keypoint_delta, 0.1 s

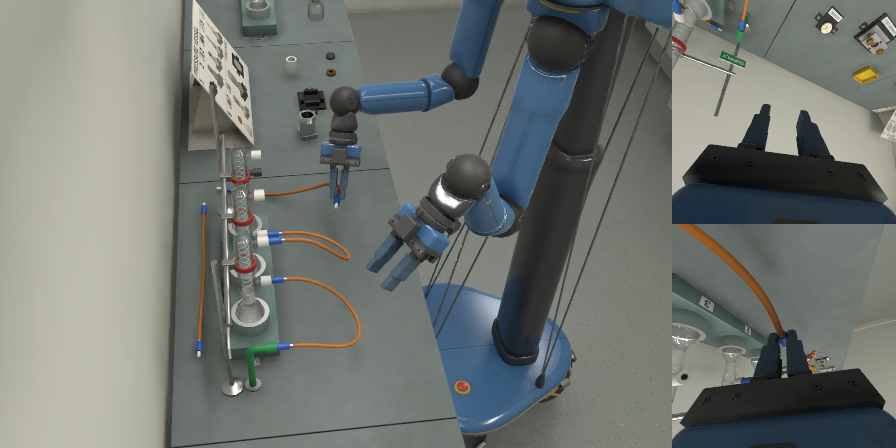R 18 1246 1380, -7 82 -57, 99 0 -13, 13. L 92 980 880, -61 71 -35, 49 0 -87, 38. Base. Camera 2213, 1 70 72, 100 -1 0

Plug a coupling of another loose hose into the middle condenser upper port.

R500483477494499504467499501 L500500500 B500500500
